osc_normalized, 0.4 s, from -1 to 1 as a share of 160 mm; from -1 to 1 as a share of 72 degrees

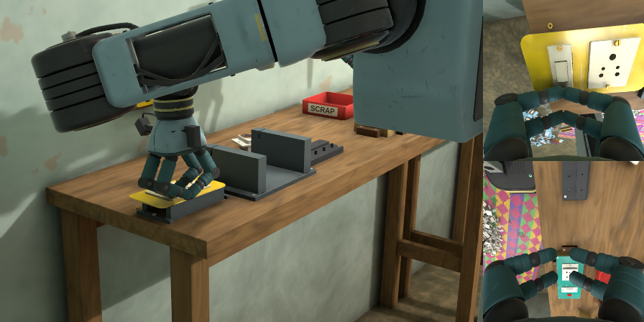R 397 -430 143, 0 0 -100, 100 0 0, 14, tips 19 -15 109, 19 15 109, -19 15 109, -19 -15 110. L 404 130 31, -10 2 -99, -13 -99 -1, 0, tips 19 6 108, 19 -7 109, -19 -5 108, -19 5 108. Base. Camera -311 898 434, 59 -75 -31, -79 -62 0

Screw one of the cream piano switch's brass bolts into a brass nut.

[0.000, 0.000, 0.000, 0.000, 0.000, 0.000, 0.76, 0.000, 0.000, 0.000, 0.000, 0.000, 0.000, 0.000, 0.000, 0.000, 0.000, 0.000, 0.000, 0.080, 0.071, 0.002, 0.027, -0.025, -0.708, 1.00, 0.000, 0.000, 0.000, 0.000, 0.006, -0.010, 0.000, 0.000, 0.000, 0.000, 0.000, 0.000, 0.000, 0.000, 0.000]
